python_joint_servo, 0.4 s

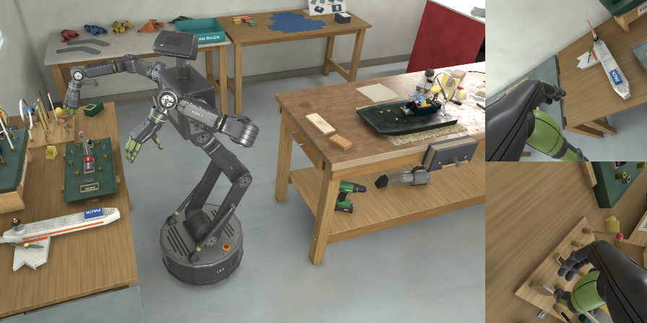R joints 47 78 -47 77 89 -63 -95, 484 -579 99, 36 -53 -77, 26 85 -46, 19, tips 15 30 124, 23 63 125, 6 64 125, -10 40 66, -22 39 59. L joints 31 105 8 119 104 -85 30, 341 380 388, 0 0 -100, -100 0 0, 96, tips 15 12 123, 21 -106 124, 4 -106 125, -13 -107 122, -28 -104 102. Torso joints 461. Base. Camera 604 1516 1231, -40 -67 -62, -87 50 1
right.servo_j([0.827, 1.357, -0.829, 1.345, 1.562, -1.100, -1.658])
right.gripper.move(0.019)
right.move_thumb(0.015, 0.030, 0.124)
right.move_index(0.023, 0.063, 0.125)
right.move_middle(0.006, 0.064, 0.125)
right.move_ring(-0.010, 0.040, 0.066)
right.move_little(-0.022, 0.039, 0.059)
left.servo_j([0.543, 1.836, 0.142, 2.071, 1.822, -1.475, 0.521])
left.gripper.move(0.096)
left.move_thumb(0.015, 0.012, 0.123)
left.move_index(0.021, -0.106, 0.124)
left.move_middle(0.004, -0.106, 0.125)
left.move_ring(-0.013, -0.107, 0.122)
left.move_little(-0.028, -0.104, 0.102)
torso.move(0.461)
base.move(0.000, 0.000, 0.000)

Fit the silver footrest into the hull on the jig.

right.servo_j([0.788, 1.318, -0.829, 1.244, 1.595, -1.039, -1.859])
right.move_index(0.023, 0.064, 0.125)
right.move_ring(-0.010, 0.040, 0.065)
right.move_little(-0.021, 0.039, 0.058)
